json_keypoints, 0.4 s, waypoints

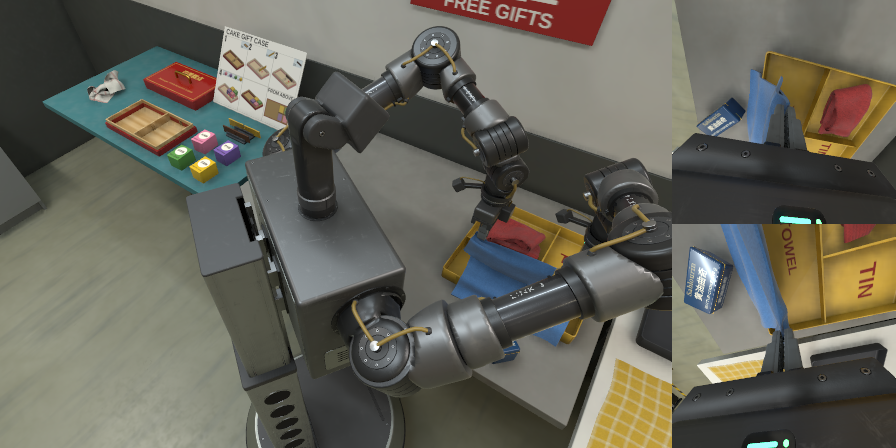R 582 -170 176, 0 -1 -100, 85 52 -1, 4. L 466 20 175, 0 0 -100, 85 53 0, 3. Base. Camera -87 -503 979, 21 64 -74, 93 -36 -4
{"right": {"points": [582.7, -169.7, 295.6, 572.2, -176.7, 175.6, 592.5, -164.2, 175.5]}, "left": {"points": [466.2, 20.1, 295.2, 475.6, 26.1, 175.1, 456.0, 13.9, 175.2]}, "base": [0.0, 0.0, 0.000]}

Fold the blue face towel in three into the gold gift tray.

{"right": {"points": [643.1, -133.2, 250.0, 635.3, -138.9, 130.0, 652.3, -128.4, 130.1]}, "left": {"points": [525.8, 56.7, 249.2, 534.5, 62.2, 129.2, 517.1, 51.4, 129.2]}}
